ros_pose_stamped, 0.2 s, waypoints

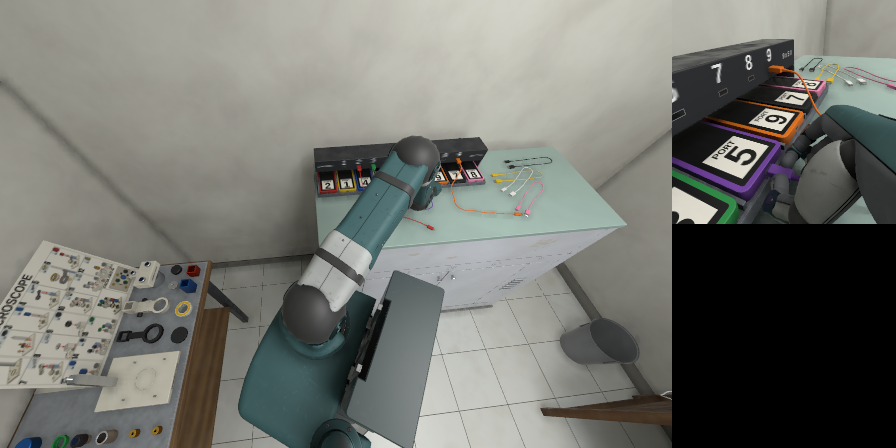R -66 -696 15, 37 -58 -72, -81 -58 5, 1, tips 18 35 106, 18 58 108, 7 45 63. Base. Head -66 55. Camera -32 108 784, 23 -52 -82, -91 -41 0
pose: {position: {x: -0.0662, y: -0.6960, z: 0.0154}, orientation: {x: 0.829, y: -0.415, z: 0.321, w: 0.191}}
gripper: {position: 0.0011}
thumb: {thumb_x: 0.0180, thumb_y: 0.0355, thumb_z: 0.1064}
index: {index_x: 0.0183, index_y: 0.0584, index_z: 0.1076}
middle: {middle_x: 0.0065, middle_y: 0.0447, middle_z: 0.0626}
base: {forward: 0.0000, left: 0.0000, turn_left: 0.000}
head: {pan: -1.151, tilt: 0.960}

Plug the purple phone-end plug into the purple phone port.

pose: {position: {x: -0.0621, y: -0.7030, z: 0.0153}, orientation: {x: 0.830, y: -0.413, z: 0.321, w: 0.192}}
gripper: {position: 0.0000}
thumb: {thumb_x: 0.0202, thumb_y: 0.0547, thumb_z: 0.0937}
index: {index_x: 0.0228, index_y: 0.0396, index_z: 0.0953}
middle: {middle_x: 0.0066, middle_y: 0.0447, middle_z: 0.0626}
base: {forward: 0.0001, left: 0.0000, turn_left: 0.001}
